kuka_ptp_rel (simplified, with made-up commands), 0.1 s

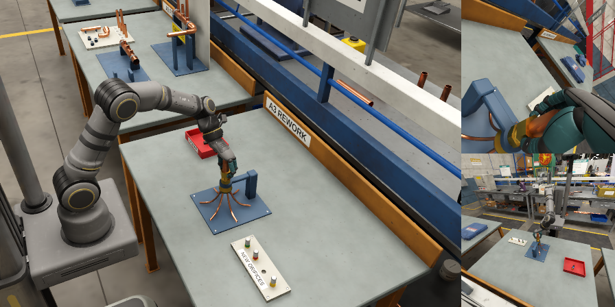R joints -3 26 14 98 -47 67 117, 503 6 165, 0 1 -100, 22 -97 0, 27, tips 12 19 104, 20 58 105, 6 59 105. Torso joints 556. Base. Camera 55 -862 1024, 37 69 -63, 89 -45 3

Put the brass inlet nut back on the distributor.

PTP_REL {A1 -0.75, A2 4.46, A3 -1.60, A4 -7.37, A5 4.65, A6 7.04, A7 6.62}
GRIP(12.1)
